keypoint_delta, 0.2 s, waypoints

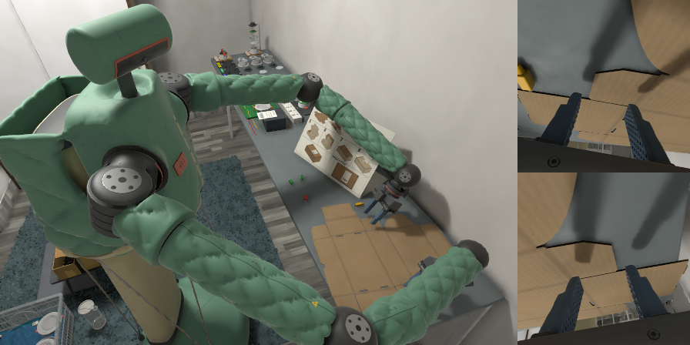R 426 957 510, -54 84 -5, 13 2 -99, 50. L 377 957 829, -53 84 -15, 19 -6 -98, 50. Base. Camera 989, -4 65 76, 100 5 0

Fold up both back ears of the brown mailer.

R499516505499502489504497489 L500515499 B500500500
